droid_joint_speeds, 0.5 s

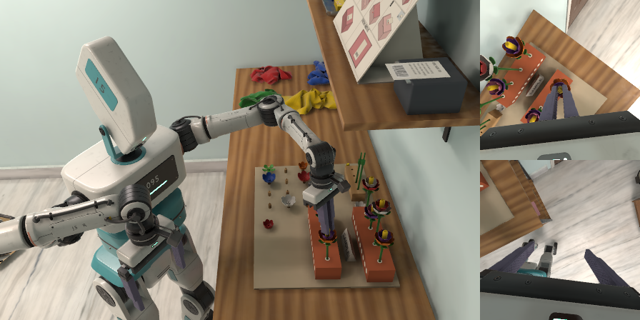R joints -31 137 57 105 132 -92 51, 382 -218 341, 0 0 -100, 0 -100 0, 128. L joints 107 40 -101 77 99 -85 25, 582 259 210, 16 -3 -99, -20 -98 0, 13. Torso joints 389. Base. Camera 945 -559 1164, -50 61 -61, 80 59 -8

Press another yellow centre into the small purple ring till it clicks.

[0.01, -0.01, 0.00, 0.01, 0.00, 0.00, 0.00, 0.00, 0.03, 0.00, 0.02, 0.00, 0.01, -0.04, 0.00, 1.00, 0.000, 0.000, 0.000, 0.000]
